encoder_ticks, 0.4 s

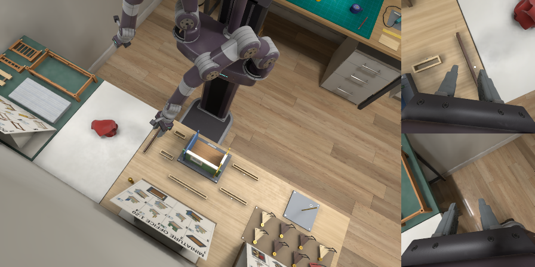R joints 58 2 81 82 -103 25 -30, 170 -537 214, -17 -51 -85, -95 32 -1, 43. L joints -38 50 58 47 70 -4 115, 467 -110 98, 38 -22 -90, -52 -85 -1, 42. Torso joints 886. Base. Camera 846 236 1329, -37 -11 -92, -49 87 9
2708,2068,2966,2976,873,2330,1712,43,1619,2612,2711,2587,2849,2007,3353,42,886,0,0,2048

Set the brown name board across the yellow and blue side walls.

2708,2068,2965,2976,874,2330,1712,44,1538,2683,2715,2519,2962,1859,3477,42,886,0,0,2048
